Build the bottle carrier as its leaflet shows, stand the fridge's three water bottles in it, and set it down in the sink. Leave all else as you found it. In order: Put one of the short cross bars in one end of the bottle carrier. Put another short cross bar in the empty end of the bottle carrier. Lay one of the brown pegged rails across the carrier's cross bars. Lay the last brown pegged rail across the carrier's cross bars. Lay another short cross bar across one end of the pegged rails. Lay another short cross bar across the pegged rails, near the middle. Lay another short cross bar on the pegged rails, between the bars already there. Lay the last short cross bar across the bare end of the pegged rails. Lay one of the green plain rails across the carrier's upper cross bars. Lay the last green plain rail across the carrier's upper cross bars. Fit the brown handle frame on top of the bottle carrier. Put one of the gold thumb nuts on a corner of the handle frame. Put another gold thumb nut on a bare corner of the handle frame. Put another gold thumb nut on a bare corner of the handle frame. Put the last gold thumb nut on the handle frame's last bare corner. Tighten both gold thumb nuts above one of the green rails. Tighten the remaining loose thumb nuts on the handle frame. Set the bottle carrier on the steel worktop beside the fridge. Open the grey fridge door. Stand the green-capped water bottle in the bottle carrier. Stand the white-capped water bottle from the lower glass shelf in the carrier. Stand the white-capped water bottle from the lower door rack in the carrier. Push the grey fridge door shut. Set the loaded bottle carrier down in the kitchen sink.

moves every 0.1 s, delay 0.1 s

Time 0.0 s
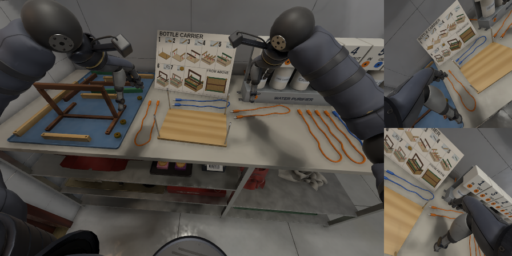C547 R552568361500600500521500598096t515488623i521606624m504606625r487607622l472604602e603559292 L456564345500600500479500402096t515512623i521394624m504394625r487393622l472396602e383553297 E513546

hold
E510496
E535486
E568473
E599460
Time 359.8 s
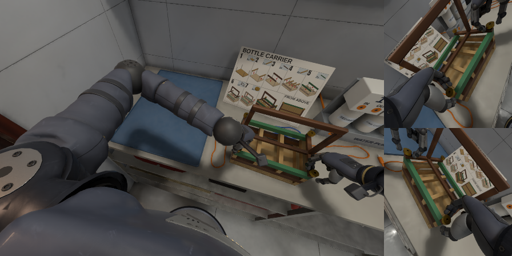C555 R608627291501600499480501598030t515525624i524569625m506569626r490540566l479539559e636558194 L547627315500600500427500431030t515476625i523431626m506431625r490460566l479461560e459568340 E525555

R500499501500463501500 L501501500500462501500
R500499500500459501500 L501501500500458501500e539516486
R499499500501459501500 L500501499500459501500e537506488
R499500500501474501500 L500500499501475501500
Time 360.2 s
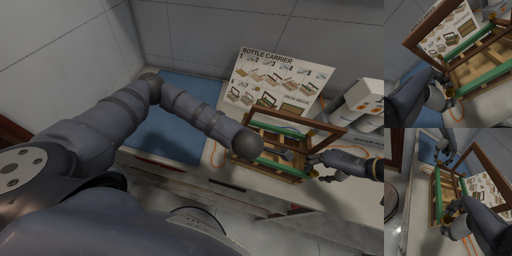C555 R609627291500600499432501573030t515525624i524569625m506569626r490540566l479539559e637560200 L547627315500600500476500403030t515476625i523431626m506431625r490460566l479461560e473575336 E525555

R499500500 L499500500501491501500
hold
hold
L500500500
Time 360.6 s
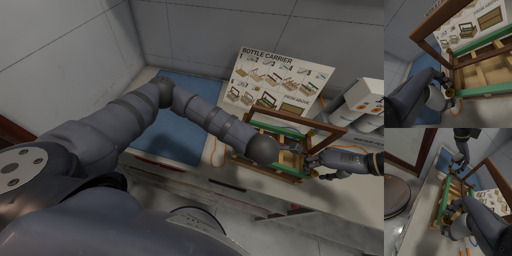C555 R609627291500600500417500556030t515525624i524569625m506569626r490540566l479539559e637562204 L547627315500600501498501400030t515476625i523431626m506431625r490460566l479461560e479575334 E525555

hold
R501501500 L501500500
L501500500
hold
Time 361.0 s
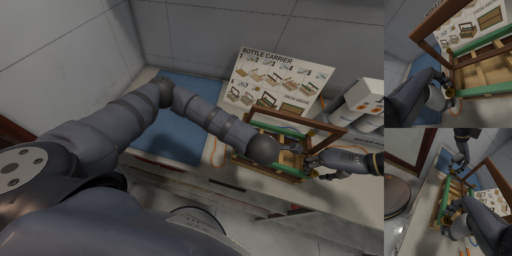C555 R609627291500600500417500556030t515525624i524569625m506569626r490540566l479539559e637562204 L547627315499600500498500400030t515476625i523431626m506431625r490460566l479461560e479575334 E525555

hold
Rt500501500m500499500 Lt500498500i500501500m500501500
R499500501500500499500t500505500i500496500m500494500 L499499500499500499500t500494500i500505500m500505500e499492503
R499499501 L498499500499501499500t500494500i500505500e498489504
Rt500505500i500496500m500494500 Lt500494500i500506500m500505500e498490504
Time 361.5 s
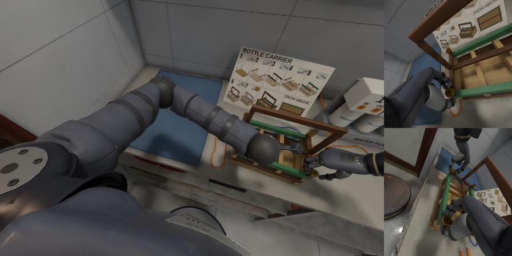C555 R609627291500600500417500556027t515526624i524568625m506568626r490540566l479539559e637562204 L547627315500600500498500400026t515473625i523433626m506432625r490460566l479461560e480574334 E525555

R500499500500501500500t500504500i500496500m500494500 L499500500500501500500t499500500i500506500m500505500
R500500500500502500500t500499500i500496500m500499499 L499499500500501500500i500501500m500506500e500494502
R500500500500503500500t500502500i500499500m500498499 L499500499500503500500t500493498i500502499m500501499
R500500500500510500500t500507498i500499499m500496498r500500499 L500500499500510500500t501487497i499504498m500502498r500499498l500500498
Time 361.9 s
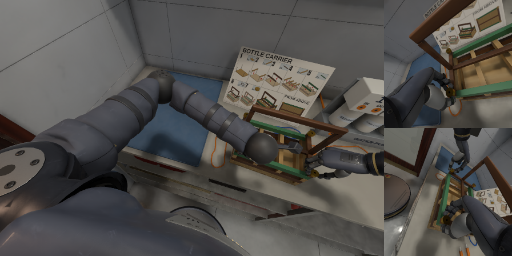C555 R608627291500600500418501557020t515528625i524564626m506563626r490540566l479539559e637562204 L547627315500600500496500400020t515472625i524437626m506437626r490460566l479461560e479571335 E525555

R500500499501518500500t501511497i499498499m500495498r500500497l500500497 L500500499500518500500r500500497
R499499499501527500500i499497499 L500499500500527500500t500490497m500504498r500500497l500500497
R499500499500533500500i499496499m500495498r500500497 L500499500500534500500r500500497
R499500499500536500500t502509498i500495499m500494498r500500497l501500498 L500499501500537499500t500491498r500500497l501500498
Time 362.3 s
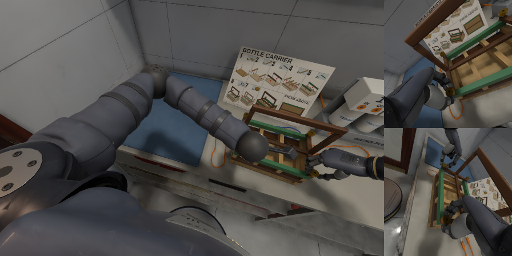C555 R609627291501600500435500576018t514530624i523564625m507563625r490540564l479540557e636560199 L547627315500600500472500404018t516469625i524437625m506436625r490460563l479460557e474568337 E525555

R499499499500535500500t502510497r500500497l501501498 L500499501500536499500r500500497l501499498
R499500499500534500500t502512497i499495499m499493498r500500497l500501498 L500499500500535500500
R499500499500535500500t503512497r500500497l500500498 L500499500500535500500t500488497i499506499r500499497l500500498
R499500499500537499500t503511497l500500498 L500500500500538499500t500487496i499506498m500505498l500500498e474483503
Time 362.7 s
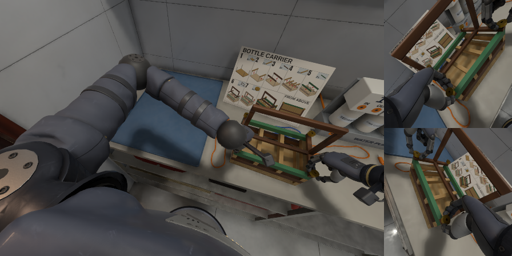C555 R609627291500600499480501598018t514531624i524564625m507563626r490540560l479540554e636558194 L547627315500600500427500431018t516470625i524437625m506436625r490460560l479460555e461562341 E525555

R499500499500540499500i499494498r500501498l500501498 L500500500500540499500r500499498l500500498
R499499500501539500500 L500500500500539500500r499499498l500499498
R500499500501534500500 L501500500500534500500
R500499500500530499500t503511497r499501499l500501499e502512522 L501500500499530500500e503470499
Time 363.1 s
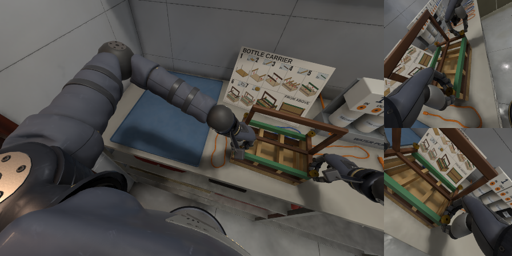C555 R608627291500600500534500594018t514531624i523564625m506562626r491541558l479541552e636561197 L547627315500600500402500481018t516469625i524437625m506436625r490459557l479459552e452554342 E525555

R500499500500529499500 L501500500499529500500r500498499l500499499
R500500500500527499500 L501500500500528500500
R500499500500526500500r500501499 L501499501501526499500e502502500
R500499500500525500500 L502499500500525499500e495529502
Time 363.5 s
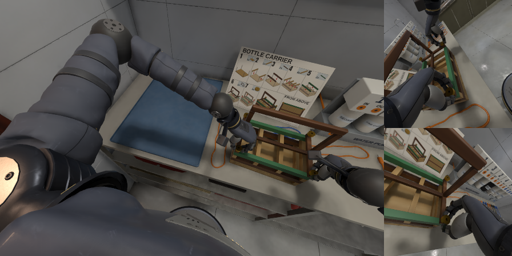C555 R608627291500600500570499572018t515530624i523564625m506562626r490542557l478542551e636567206 L547627315499600500403499523018t516470625i524437625m506437625r490457556l478458551e456543342 E525555

R499499500499525500500 L501500500499526500500e494540501
R499500500499528500500 L501500500500530500500e501546498
R500500500500538500500 L500499499500540500500
R500500500500540500500e490519538 L500499499500542500500
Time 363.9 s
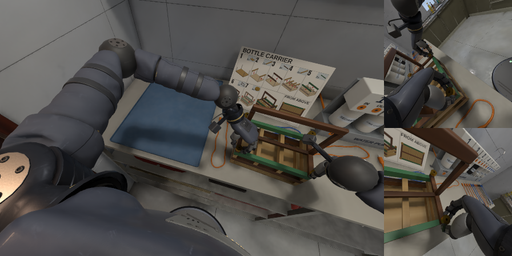C555 R609627291500600500592500540018t515531624i524564625m506562626r490542556l478542551e635573216 L547627316500600500419500558018t517470625i524437625m506437625r490457556l478458551e454557342 E525555

R500499500499526499500 L501499499499527500500
R500499500 L500499499
L500499499500502500500
hold
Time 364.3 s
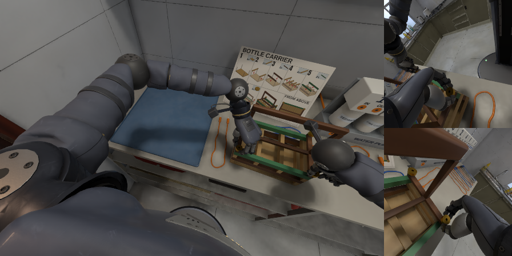C555 R608627290501600500600499503018t515530624i523564625m506561626r490542556l478542551e632578226 L547627315500600499447501585018t517470625i524437625m506437625r490457556l478458551e460563340 E525555

hold
R499499501500498501500t501507498i499496499m500497499 L500499499500498500500t499492498i500504499m500503499
R499499502500496501500t500502500i500499500m500499500 L500499499500496500500t500498500i500501500m500501500
R499499501500491500500t500499500i500501500m500501500 L500499500500491500500t500501500i500499500m500499500
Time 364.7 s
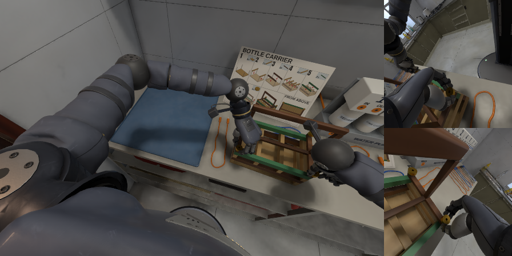C555 R608627291501600499600499504018t515530624i523564625m506562626r490542556l478542551e632578227 L547627316501600500447501585018t517470625i524437625m506437625r490457556l478458551e460563341 E525555

R500500501501485500500t500498500i500502500m500502500 L499500500500485500500t500502500i500497500m500497500
R500500501501474500500t500496500i500503500m500503500 L499500500500474500500t500503500i500496500m500496500
R499500500500465500500t500495500i500504500m500506500r500500501l500500501 L500501500500465500500t500504500i500495500m500495500r500501501l500500501e485467504
R499499499500464500500i500502500m500506499r500500503l500498503 L500500499500463500500t499503499i500497500r500502504l500502504e497446503
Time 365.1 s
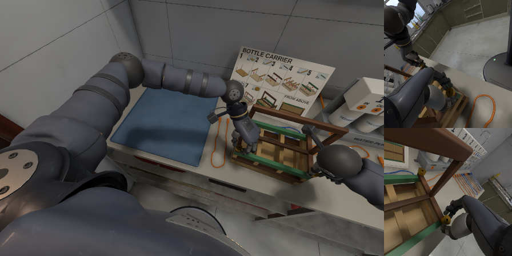C555 R608627291500600500596500527023t515528624i523567625m506565626r490542556l478542551e634575221 L547627316500600500429500570024t517473625i524434625m506434625r490457556l478458551e455562341 E525555

R500499498500469500500t500498500r500499503l501497504 L499499500500468500500l500501503e505447500
R501500499500474500500m501501499r500498506l500499504 L500499499499473500500r500501506l501502505e506467498
R501501500500476500500l500500502 L499500500499475500500l500500503e500487499
R500499501500476500500r500499505l500500502 L499500500499475500500r500500504l500500502
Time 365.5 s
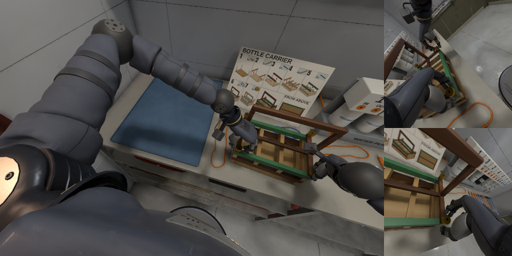C555 R608627291501600500574500567031t515524624i524569625m506570625r490541560l478540555e636568209 L547627316500600500405500530030t516476624i524431625m506431625r490459560l478460555e456543342 E525555

R500499500500472500500r500500502 L500500500500470500500r500500502l500500502
R500500499500466501500r500500502l500500502 L500500499500464500500r500500502
R500500499500463501500 L501499500500461499500
R500500500500463501500l500500502 L502499501500462499500r500501501l501500501e510525499
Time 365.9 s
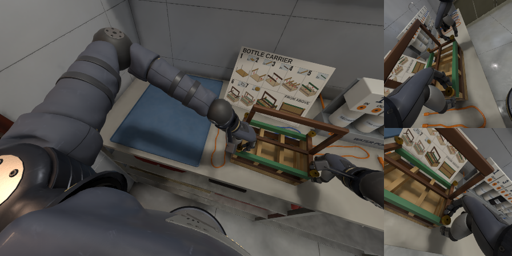C555 R608627291501600499540500592031t515524624i524569625m507570625r490540565l478540557e636562198 L547627315500600499401499487030t516476624i524431625m506431625r490459564l478460558e454550342 E525555

R501500500500464500500l501500501 L502499501500463500500r500501501
R502500500500465500500 L501500500500464500500l501501501
R501500500500466500500l501499501 L500501499500465500500e529515495
R500500500500466500500 L500500499500465501500
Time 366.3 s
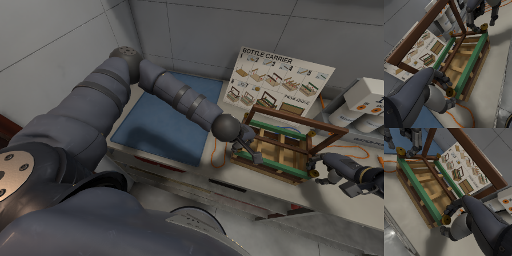C555 R608627291501600499488501599031t515524624i524569625m507570625r490540566l479540559e636558194 L547627316501600499422500438030t516476624i524431625m506431625r490460566l479460559e459560341 E525555

R500500501500465500500 L500500500500464501500
R500500501500461501500 L500501500500461501500e535515490
R499499500500457501500 L500501500500457501500
R499499500500463501500 L501500500500463501500e532511488
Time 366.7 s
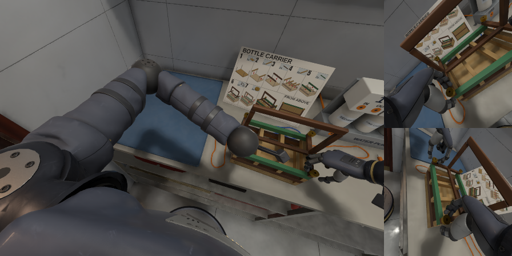C555 R609627291501600499440501580031t515524624i524569625m507570625r490540566l479539560e636560198 L547627316501600499465500406030t516476624i524431625m506431625r490460566l479461560e472566338 E525555

R499499500500480500500 L500500499500480501500
hold
hold
hold
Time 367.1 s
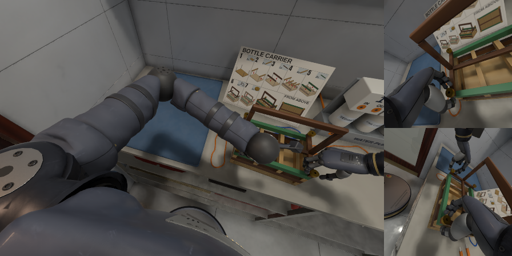C555 R608627291500600500417501556031t515524624i524569625m507570625r490540566l479539560e637562204 L547627315500600500498500400030t516476624i524431625m506431625r490460566l479461560e480569335 E525555

hold
R501501501t500504500i500497500m500497500 L501501500t499498500i500503500m500503500
R501501501500501501500t500505500i500495500m500496500 L500501500500501501500t499496500i500505500m500504500
Rt500505500i500495500m500496500 Lm500504500
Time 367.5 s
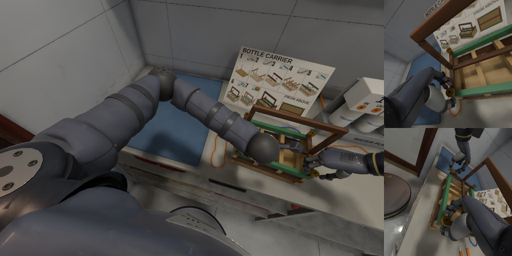C555 R609627291501600500417501556029t515525624i523568625m507569625r490540566l479539560e637562204 L547627315500600500498500400029t515475624i524432625m506431625r490460566l479461560e481569335 E525555

Rt500505500i500495500m500496500 L500500500500501500500t500497500i500505500m500505500
R499499500500501500500t500500499i500499500m500496500 L500500500500502500500t500497500i500505500m500504500
R500500500500503500500m500496501 L500500500500503500500t500497500i499500500m500502500
R500500500501510500500m500495500 L500500499500510500500t500498499i499502499
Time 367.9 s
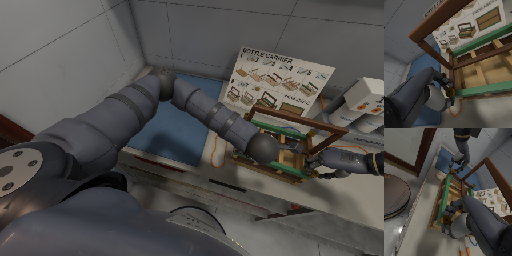C555 R609627291500600500418500557021t515528625i524564626m507564625r490540566l479539560e637562204 L547627315500600500496500400020t515472624i524437626m506437625r490460566l479461560e481569335 E525555

R500500500500518500500t500502500i500498500m500500499 L499500499500518500500t501494499i499504499m500502499r500499498l500500498e487489507
R500499499500527500500t501507499i500496499m499499498r500500499l500500499 L499500500500527500500t501492498i499506498m500504498r500500497
R500500498500534500500t501506499r500500497l500500497 L500500500500534500500t500494499i499505499m500503499r500500497l501500497
R499500498500536500500t501506499 L500500500500537499500r500500497e470484509
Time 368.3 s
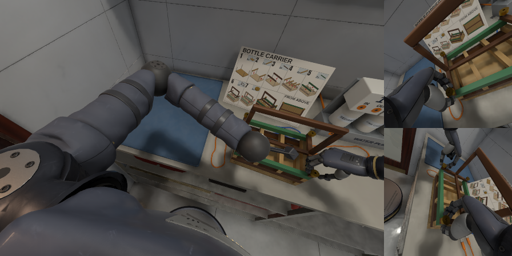C555 R609627292500600500435500576020t514528624i524563626m506562625r490540566l479539559e636560199 L547627315499600500472500404019t516471624i524437625m506437625r490460564l479461558e476565338 E525555

R499500499500535500500t502506499i499496499m500497500r500500497l501500497 L500500500499536499500r500500497l501499497
R499500499500534500500t503507499i499495499m500496499r500500497 L500500500499535500500t499494498m500503499r500500497
R499500499500535500500t504509498i499494498r500500497l501501498 L500500500500535500500t499493498r500500497l500500498e472485505
R499500499500537500500t504510497m500495498r500500497l500500498 L501500500500538500500t499492498r500499497l500500498
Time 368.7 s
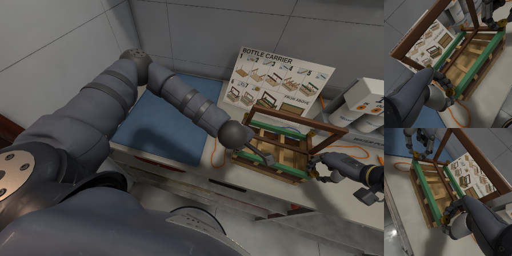C555 R609627291500600500480500598018t513530624i524563626m506562625r490540562l479539556e636558193 L547627315499600500427499431019t515471624i524437626m506437625r490460561l479460555e463559341 E525555

R499500499500540500500i499494498r500500497l500500498 L500500500500540500500t500491498l500500498
R499500500500538500500r500501497l500500498 L500500500499538500500t500490497i500505498m500503498r500499498l500499498e488474501
R499499500500532500500t503509498l500501498 L501500500499532499500
R499499500500526500500e502509519 L501500500499526499500r499499499l500499499e505472499
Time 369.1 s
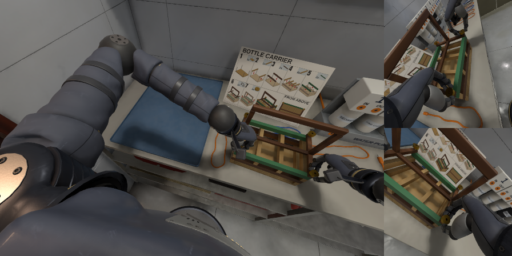C555 R609627291499600500534500594018t514530624i524563625m506562625r491540558l479539553e636561196 L547627315499600500402499480018t515471624i524438625m506438625r491459558l479460552e455550342 E525555

R499499500500523499500r499501499l500501499 L501500500500524500500i499503499m500503499l500499499e515465496
R500500500499523499500 L501500500500523500500
R500500500499522500500 L501499501500522500500r500499499e513481496
R500499500499520500500r500502499l500501499 L502500501500520500500e498510502
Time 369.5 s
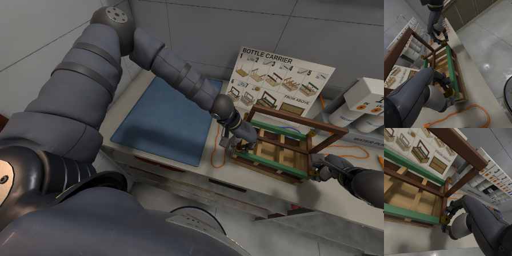C555 R609627291500600501565500576018t514530624i524563625m506562625r490541557l478541552e636566204 L547627316499600500401499517018t515471624i524438625m506438624r490458557l478459551e460536341 E525555

R500500500499519500500 L502500500500520499500
R499500501500519500500 L501500499499520500500e487539505
R499499500500519500500 L501500499499520500500e491540503
R499500500499523500500 L501500499500524500500e497543500
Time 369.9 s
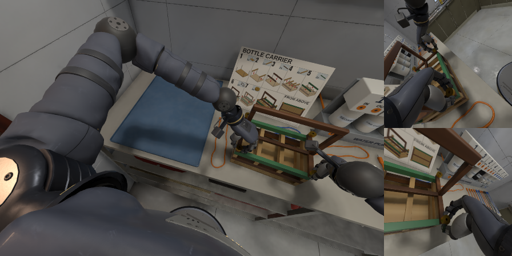C555 R609628291499600501584500554018t514530624i524563625m506562625r490543556l478542551e636570211 L548628316500600500410500544018t516471624i524438625m506438624r490458556l478459551e457545342 E525555

R500500501499535500500 L501500499500535500500t498490498i499504499r500499500e507547497
R500500501499540500500 L501500499499541500500
R499500501499527500500 L501499499499529500500
hold
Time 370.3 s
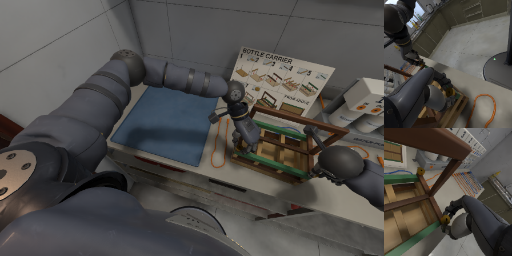C555 R609627291500600501599500512018t514530624i524563625m506562625r490543556l478542551e633577223 L548627316500600500439500579018t516471624i524438625m506438624r490457556l478459551e460562341 E525555

R499499500500502500500
hold
hold
R500500501499498500500t503506499i499495499m500497499 L500500500500499500500t498493498i500503499m500502500
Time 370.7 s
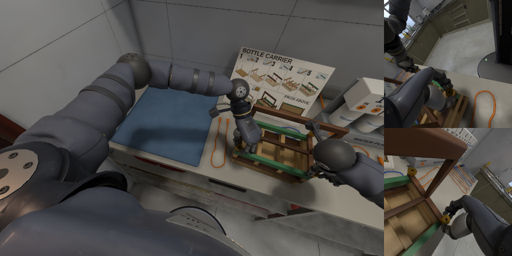C555 R609627291500600501600500502018t515530624i524564625m506562625r490543556l478542551e632579226 L548627316500600500447500585018t515471624i524438625m506438624r490457556l478459551e461563341 E525555

R500500502499496500500t501502500i500499500m500499500 L501500500500497500500t499498500i500501500m500501500
R500500502500491500500t500499500i500501500m500501500 L501500500500491501500t500501500i500499500m500499500
R500500502500484500500t500498500i500502500m500502500 L500500500500485501500t500503500i499498500m500498500
R500500501500474500500t500497500i500503500m500503500 L500500500500474500500t500503500i499497500m500496500e483487503
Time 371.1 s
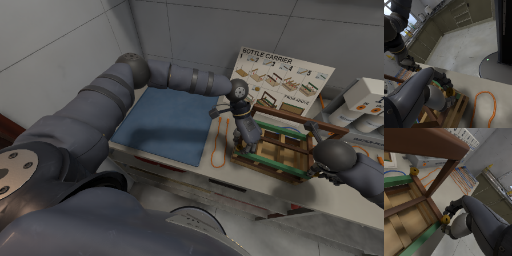C555 R609627291500600500600500509020t514529624i524565626m506563625r490543556l478542551e633578225 L548627316500600500442500582020t515472624i524437625m506437625r490457556l478459551e460562341 E525555

R500500500500465500500t500496500i500505500m500504500e509480468 L500501500500464500500t500504500i500497500m500496500e486466504
R499499499500463500500m500504500 L500500499500463500500t500502500i500496500m500497500r500501501l500501501e497447502
R500499499500470500500t500499500m500503500r500500501l500500501 L500498499500470500500m500497500r500500503l501503503e506447499
R501500499500476500500t501500500m500502500r500498504l500499504 L500499499500476500500r500501504l500502505
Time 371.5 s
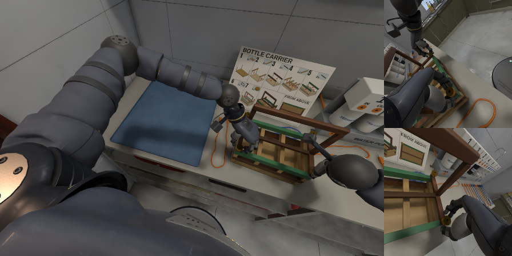C555 R609627291500600500586500551028t514525624i524569626m506567625r490543556l478542551e636571214 L548627316499600500412499548028t515476624i524433625m506433625r490457556l478459551e457549342 E525555

R501500500500479500500t501500500r500499503l500499503 L500500500500478500500i500499500r500503504e506476497
R500500500500479501500t501499500r500498506l501498505 L499501499499478500500r500503504l500500502
R499500500501477501500t500499500l500500503 L499500499499476500500r500502504l500499503
R500499500501471500500r500500504l500500503 L500500499500470500500r500500502
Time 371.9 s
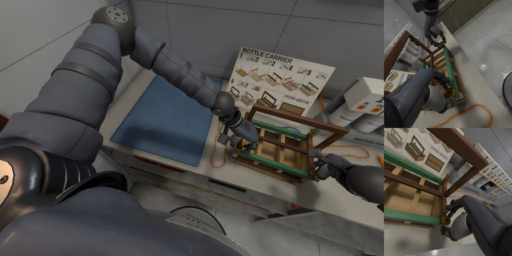C555 R609627291500600499564501577030t515525624i524570626m506569625r490541560l478540555e636566204 L548627316499600500401499517030t515476624i524431625m506431625r490460562l478461556e458538341 E525555

R500500499500465500500r500500502 L501499500501463500500r500500502l501500502
R500500499500463500500r500500502l501500501 L501499502501461499500l501500501
R501500500500464501500r500500502l501500501 L501499501501462499500r500500502e510524500
R501500500500465501500 L501500500500463499500r500499501l500500501
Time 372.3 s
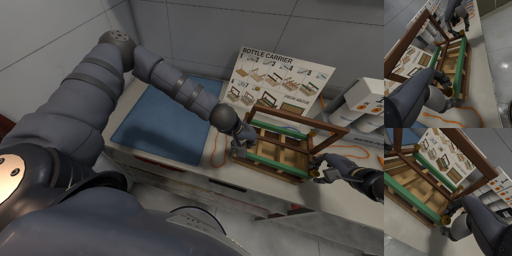C555 R609627291500600499522500598031t515524624i524570626m506569625r490540565l478540558e636560195 L548627316499600500405499468030t515476624i524431625m506431625r490461565l479461558e456551342 E525555

R501500500501465500500r500500501l500499501 L501500500500464500500r500499501e525514497
R500500500501466500500 L500500500500465500500
R500500501500466500500 L501500500500466500500
R500500501500465500500l501500501 L500501499500465501500e532513492
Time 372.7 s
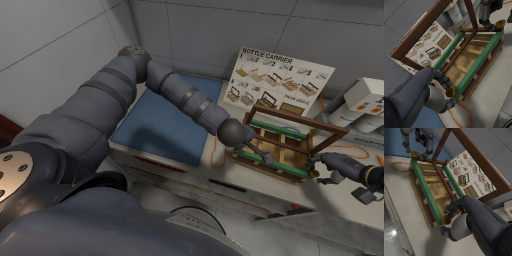C555 R609627291500600500472500596031t515524624i524570626m506569625r490540566l478539559e636558194 L548627316500600500434500425030t515476624i524431625m506431625r490460566l479461559e465558341 E525555

R500500500500461500500 L500501499500460501500
R500500500500458500500 L500500500500457501500
R499499500501468501500 L500500499500468501500
R498499500501485501500 L500500500500486501500
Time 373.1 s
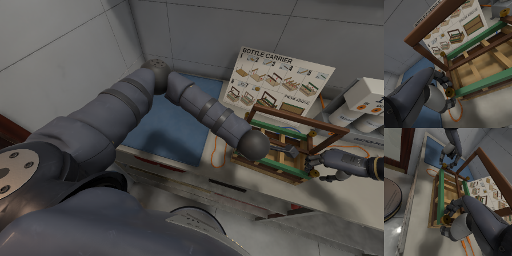C555 R609627291500600500426500567031t515524624i524570626m506569625r490540566l479539560e637561201 L548627316500600499485500401030t515476624i524431625m506431625r490460566l479461559e479566337 E525555

L499500500e504498499
Re501497502 L499499499501500500500e502496500
hold
L500500500500500500500
